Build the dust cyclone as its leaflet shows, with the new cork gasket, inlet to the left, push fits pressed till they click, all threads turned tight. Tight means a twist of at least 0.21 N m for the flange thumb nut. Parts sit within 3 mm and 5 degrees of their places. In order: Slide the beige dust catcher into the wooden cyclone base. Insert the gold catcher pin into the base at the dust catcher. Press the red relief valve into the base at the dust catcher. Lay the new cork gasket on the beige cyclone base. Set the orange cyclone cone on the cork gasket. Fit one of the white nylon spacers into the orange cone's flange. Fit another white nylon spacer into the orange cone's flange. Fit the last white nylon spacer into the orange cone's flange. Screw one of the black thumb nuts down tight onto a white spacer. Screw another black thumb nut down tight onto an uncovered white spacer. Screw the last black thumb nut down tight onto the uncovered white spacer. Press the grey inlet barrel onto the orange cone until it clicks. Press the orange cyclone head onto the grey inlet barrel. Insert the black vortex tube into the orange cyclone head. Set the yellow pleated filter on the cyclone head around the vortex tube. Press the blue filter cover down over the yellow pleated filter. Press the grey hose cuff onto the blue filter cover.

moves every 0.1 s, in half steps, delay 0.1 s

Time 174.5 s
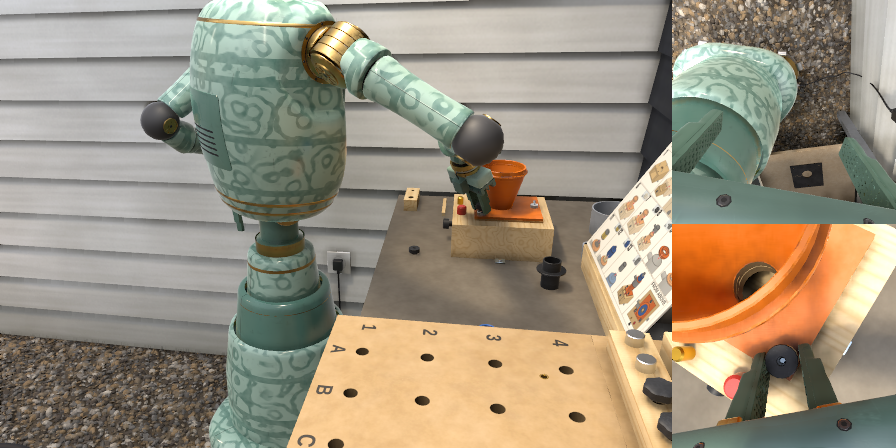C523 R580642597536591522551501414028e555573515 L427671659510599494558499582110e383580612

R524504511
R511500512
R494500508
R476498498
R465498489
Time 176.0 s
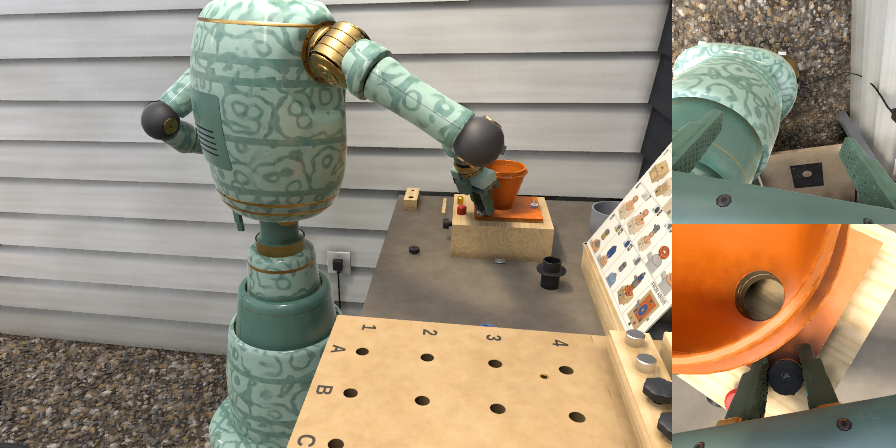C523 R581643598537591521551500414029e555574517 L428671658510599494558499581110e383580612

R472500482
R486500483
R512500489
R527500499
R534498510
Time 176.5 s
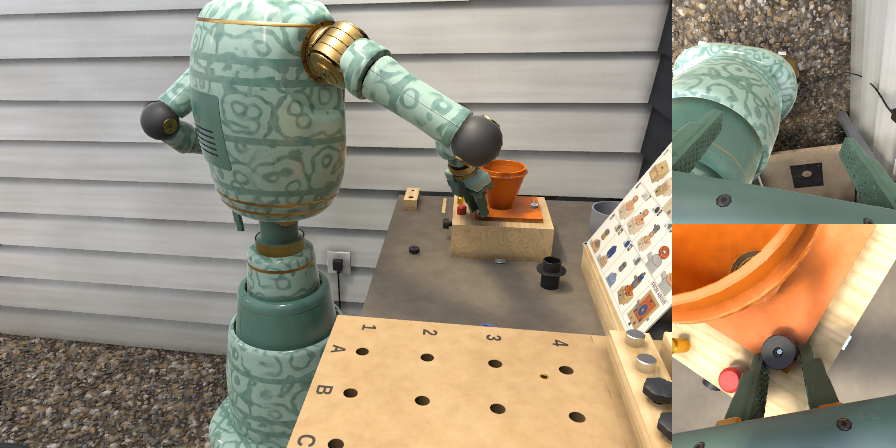C523 R579643596535591522552501415029e555573515 L427671659510599494558499582110e383580612

R533498515
R514498515
R493498510
R475498499
R466500488
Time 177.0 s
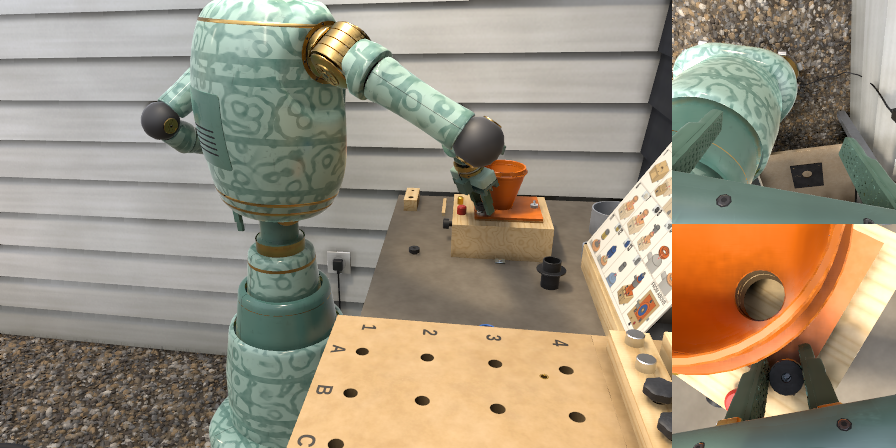C523 R582643598537591521551499414029e556575518 L428671658510599494558499581110e383580612

R472500482
R488500481
R512500489
R527500499
R535498511
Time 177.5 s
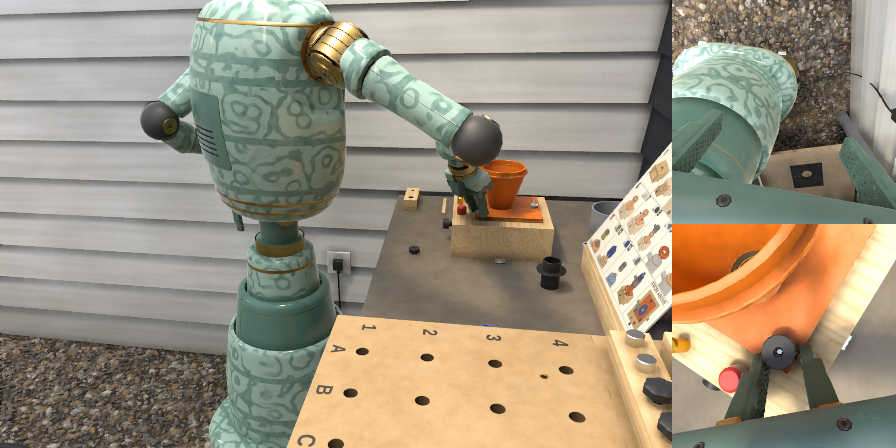C523 R579643596536591522552500415029e554573514 L427671659510599494558499582110e383580612

R533498515
R512498513
R491498508
R475498499
R468500489
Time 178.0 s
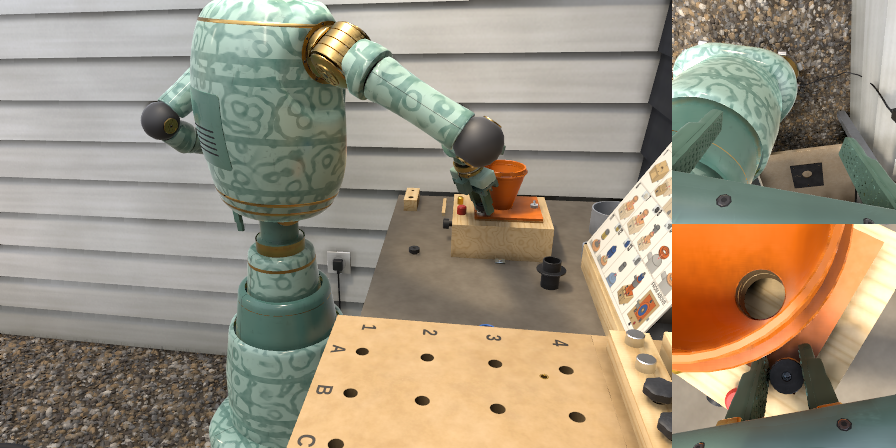C523 R582643598537591521551499414029e556575518 L428671658510599494558499581110e383580612

R474500484
R488500481
R510500490
R527500499
R534500510
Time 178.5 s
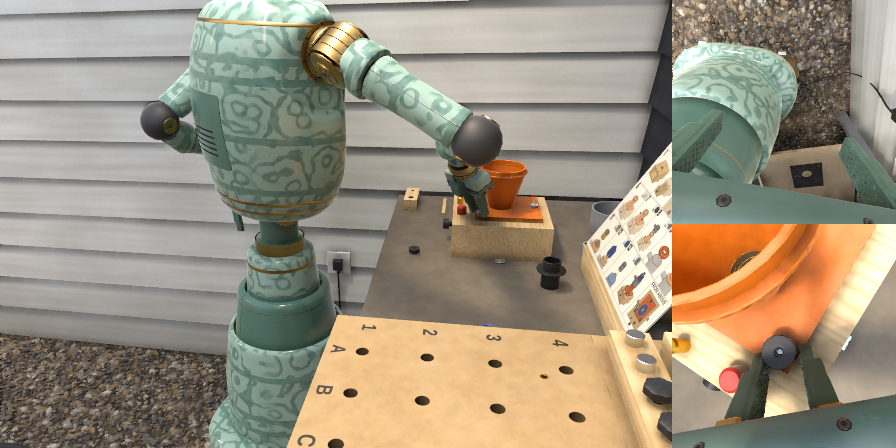C523 R579643596536591522552500415029e554573514 L427671659510599494558499582110e383580612

R531500515
R512498513
R493498510
R476498501
R468500489
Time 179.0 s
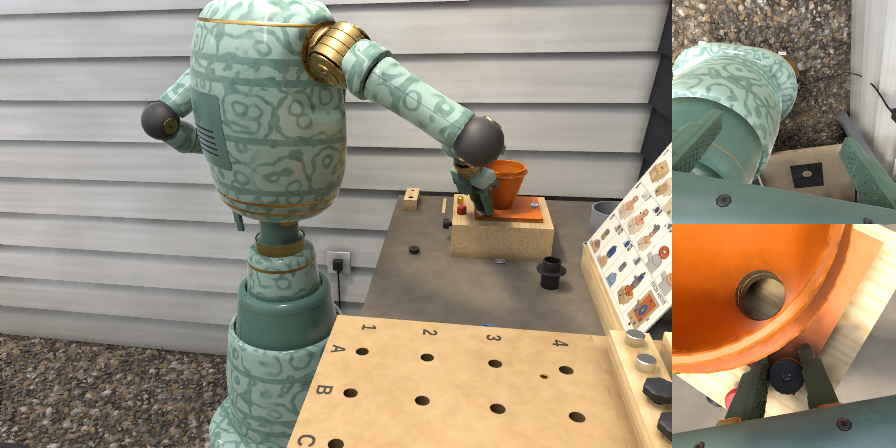C523 R582643598537591521551499414029e556575518 L428671658510599494558499581110e383580612

R472500482
R488500481
R510500490
R527500499
R535500508
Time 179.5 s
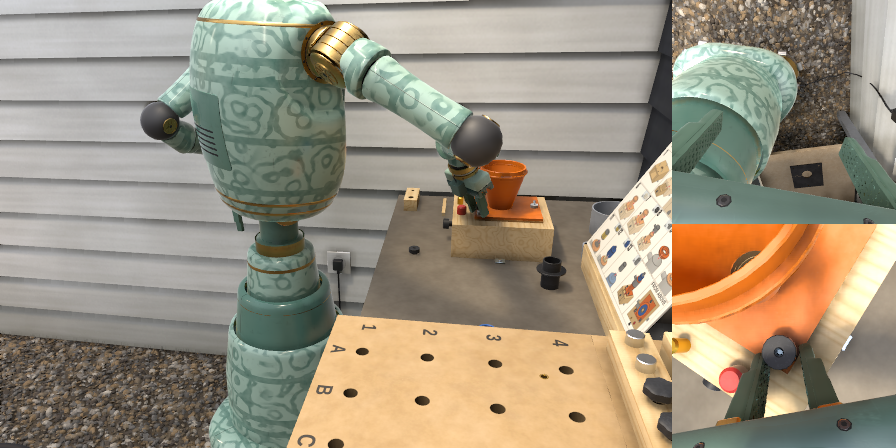C523 R579643596536591522552501415029e554573514 L427671659510599494558499582110e383580612

R531500515
R514498515
R493498510
R475498499
R468500489
